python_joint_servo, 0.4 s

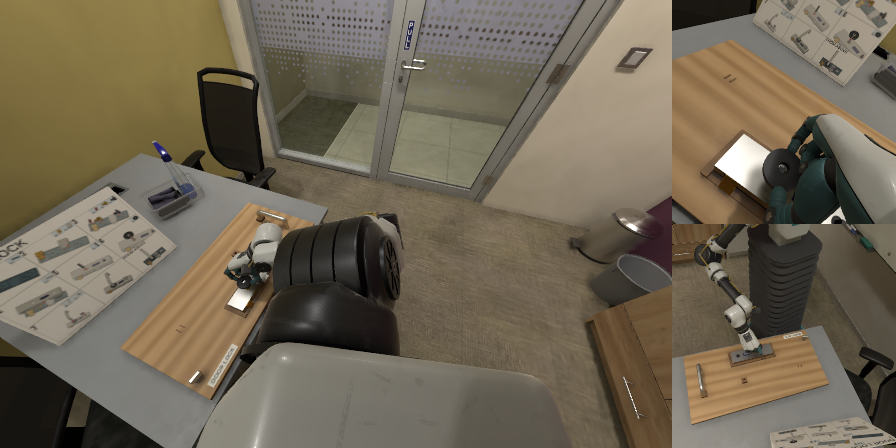R joints -25 43 106 45 -39 18, 338 -375 76, 0 27 -96, 100 -7 -3, 27, tips 16 18 107, 16 75 107, 7 45 62, -10 43 56, -22 42 51. Torso joints 448. Base. Head -83 51. Camera -1 -81 796, 7 -63 -78, -99 -12 0
arm.servo_j([-0.436, 0.755, 1.847, 0.778, -0.676, 0.315])
arm.gripper.move(0.027)
arm.move_thumb(0.016, 0.018, 0.107)
arm.move_index(0.016, 0.075, 0.107)
arm.move_middle(0.007, 0.045, 0.062)
arm.move_ring(-0.010, 0.043, 0.056)
arm.move_little(-0.022, 0.042, 0.051)
torso.move(0.448)
base.move(0.000, 0.000, 0.000)
head.move(-1.452, 0.886)

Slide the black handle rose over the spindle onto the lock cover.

arm.servo_j([-0.416, 0.722, 1.814, 0.784, -0.678, 0.269])
arm.gripper.move(0.012)
arm.move_thumb(0.016, 0.025, 0.105)
arm.move_index(0.017, 0.068, 0.106)
arm.move_middle(0.007, 0.045, 0.063)
arm.move_ring(-0.011, 0.043, 0.056)
arm.move_little(-0.022, 0.042, 0.050)
